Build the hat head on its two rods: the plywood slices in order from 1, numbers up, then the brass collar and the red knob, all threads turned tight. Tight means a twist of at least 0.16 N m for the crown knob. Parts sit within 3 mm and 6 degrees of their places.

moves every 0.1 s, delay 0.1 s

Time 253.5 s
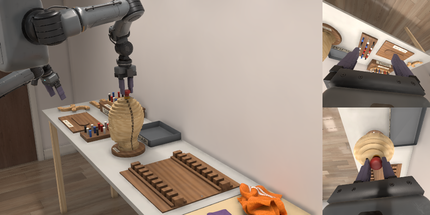C518 R455632725500600500588500548034e469528662 L363643758525594524430500571094e298619679

R500500501500554500500
R500500501500554500500
R500500501500554500500e501509498
R500500501500554500500e501502499
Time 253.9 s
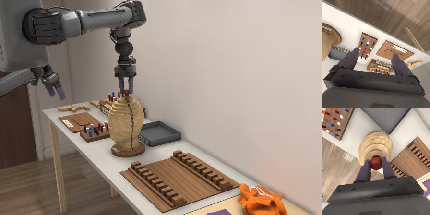C518 R455632725500600500595500469034e471535660 L363643758525594524430500571094e298619679

R500500501500554500500e499501500
R500500501500553500500e499500500
R500500501500554500500e499497502 Le500501500
R500500501499554499500
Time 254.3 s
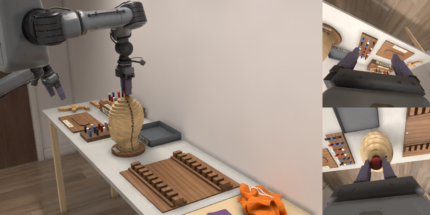C518 R455632725500600500543501410034e472535659 L363643758525594524430500572094e297619680

R500500501499554500500e499499502
R500500501500554500500e499498501
R500500501499553500500e499497502
R500500501499553500500
